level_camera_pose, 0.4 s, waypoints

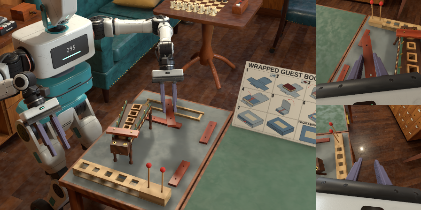R -343 944 1114, 43 79 -44, -71 0 -70, 42. L 37 1022 1452, 5 78 -62, -100 0 -7, 33. Base. Camera 1196, -1 57 82, 100 1 0
R414736529543579456429500430042 L509755613505578438400500493033 B500500500

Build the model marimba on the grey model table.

L496751621532578446414500449025
